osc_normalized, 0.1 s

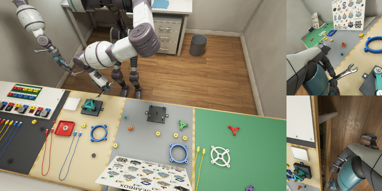R 398 -317 132, 45 89 -5, -3 -4 -100, 22, tips 21 37 154, 30 79 154, 6 79 154. L 559 35 123, 1 2 -100, -37 -93 -2, 0, tips 25 -43 134, 28 -70 136, 9 -55 79. Base. Camera 1069 439 984, -51 -13 -85, -18 98 -4

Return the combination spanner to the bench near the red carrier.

[0.000, 0.000, 0.000, 0.000, 0.000, 0.000, 0.62, 0.000, 0.000, 0.000, 0.000, 0.000, 0.000, 0.000, 0.000, 0.000, 0.019, 0.144, 0.000, 0.001, -0.007, 0.017, 1.00, 0.000, 0.000, 0.000, 0.000, 0.000, 0.000, 0.000, 0.000, 0.000, 0.000, 0.000, 0.000]
